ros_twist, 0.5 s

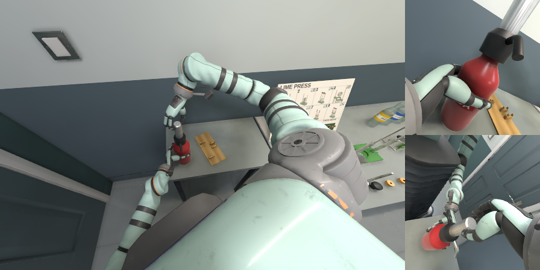R 393 -173 277, 0 0 -100, -14 99 0, 23, tips 13 21 104, 18 58 105, 3 57 104. L 385 -177 91, -1 -96 -27, -100 1 -2, 73, tips 19 -3 106, 21 -89 102, 8 -88 106. Base. Head -36 52. Camera 74 -46 668, 46 -37 -81, -59 -81 3

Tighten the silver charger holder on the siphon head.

right_twist: {linear: {x: 0.000, y: -0.001, z: -0.002}, angular: {x: 0.00, y: 0.00, z: -0.86}}
right_gripper: {position: 0.008}
right_thumb: {thumb_x: 0.000, thumb_y: 0.000, thumb_z: 0.000}
right_index: {index_x: 0.000, index_y: 0.000, index_z: 0.000}
right_middle: {middle_x: 0.000, middle_y: 0.000, middle_z: 0.000}
left_twist: {linear: {x: 0.000, y: 0.000, z: 0.000}, angular: {x: 0.00, y: 0.00, z: 0.00}}
left_gripper: {position: 0.057}
left_thumb: {thumb_x: 0.000, thumb_y: 0.000, thumb_z: 0.000}
left_index: {index_x: 0.000, index_y: 0.000, index_z: 0.000}
left_middle: {middle_x: 0.000, middle_y: 0.000, middle_z: 0.000}
cmd_vel: {linear: {x: 0.000, y: 0.000}, angular: {z: 0.000}}
head: {pan: 0.00, tilt: 0.00}
